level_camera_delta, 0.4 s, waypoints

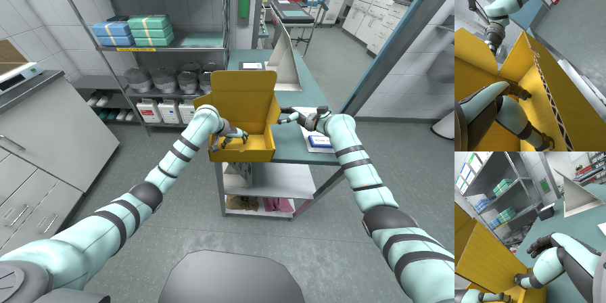R 175 375 465, -97 26 2, 4 8 100, 44, tips 13 12 104, 17 69 105, 3 70 105. L 22 471 417, -3 98 21, -96 3 -29, 81, tips 13 9 102, 17 -82 105, 3 -89 106. Base. Camera 1344, -1 78 63, 100 2 0

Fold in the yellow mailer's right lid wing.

R465485505500500500508t499493500m500500500 L498511502500499502486t503497500i500505501m500500500 B500500500
